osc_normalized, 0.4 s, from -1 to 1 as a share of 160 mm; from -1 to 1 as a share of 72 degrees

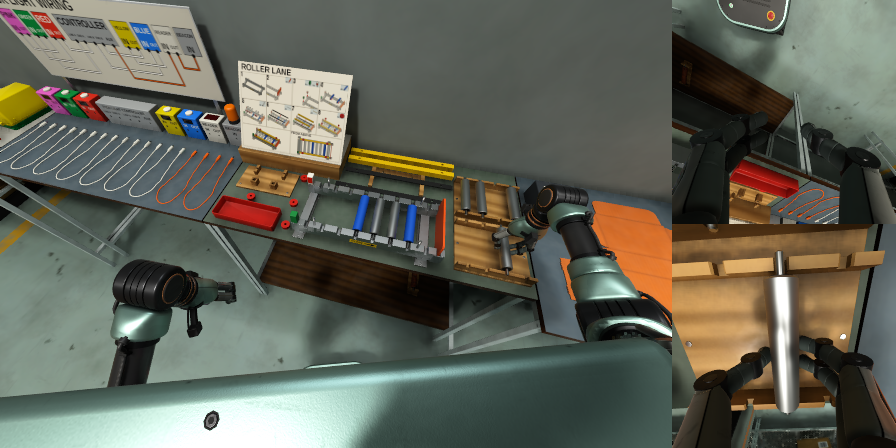R 453 -574 38, 0 0 -100, -33 -94 0, 25, tips 0 -20 144, 12 22 146, -12 22 146. L 331 269 129, 21 0 -98, -15 99 -3, 36, tips 0 27 145, 12 -26 146, -12 -26 147. Base. Camera 124 -8 731, 55 -4 -83, -8 -100 0

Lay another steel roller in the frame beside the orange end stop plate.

[0.000, -0.002, 0.426, 0.000, 0.000, 0.000, 0.84, 0.000, 0.000, 0.000, 0.000, 0.000, 0.000, 0.000, 0.000, 0.000, 0.000, 0.000, 0.000, 0.000, 0.000, 0.000, 0.43, 0.000, 0.000, 0.000, 0.000, 0.000, 0.000, 0.000, 0.000, 0.000, 0.000, 0.000, 0.000]
